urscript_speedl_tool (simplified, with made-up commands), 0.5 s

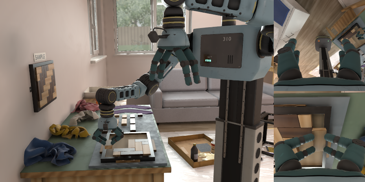R -133 433 970, 1 100 1, -100 1 -3, 20, tips 19 -18 108, 19 18 108, -19 18 109, -19 -18 108. L 101 95 660, 0 100 0, -66 0 75, 112, tips 19 66 131, 19 -66 131, -19 -66 131, -19 66 131. Camera 491, 0 20 98, 100 2 0

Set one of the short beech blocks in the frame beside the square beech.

right: speedl(in_tool([0.023, -0.004, 0.008, 0.00, 0.00, 0.00]), a=5)
right: rq_move(244)
right: set_thumb([0.000, 0.000, 0.000])
right: set_index([0.000, 0.000, 0.000])
right: set_middle([0.000, 0.000, 0.000])
right: set_ring([0.000, 0.000, 0.000])
left: speedl(in_tool([0.000, 0.000, 0.000, 0.00, 0.00, 0.00]), a=5)
left: rq_move(0)
left: set_thumb([0.000, 0.000, 0.000])
left: set_index([0.000, 0.000, 0.000])
left: set_middle([0.000, 0.000, 0.000])
left: set_ring([0.000, 0.000, 0.000])
